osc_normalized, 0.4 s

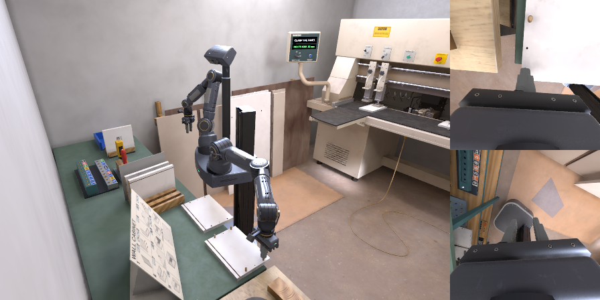R 151 -419 155, 0 0 -100, -71 -71 0, 34. L 51 822 48, 1 1 -100, 32 -95 0, 0. Base. Camera 441 1593 946, -25 -87 -43, -96 28 -1

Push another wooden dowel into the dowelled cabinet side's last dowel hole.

[0.000, 0.002, 0.001, 0.000, 0.000, 0.000, 0.38, 0.000, 0.002, 0.029, 0.000, 0.000, 0.000, 0.99, 0.000, 0.000, 0.000]
